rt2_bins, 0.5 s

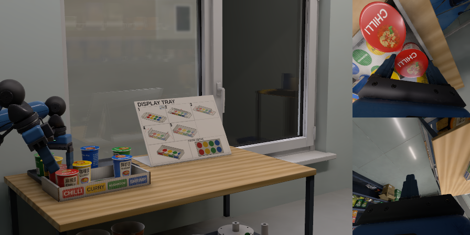R 346 -261 1022, 44 0 -90, 0 100 0, 0. L 384 202 902, 0 0 -100, -87 49 0, 78. Base. Camera 290 -1612 1357, 28 95 -16, 96 -29 -2

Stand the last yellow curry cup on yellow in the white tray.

0 128 128 128 128 128 128 255 128 129 137 128 128 128 18 128 128 128
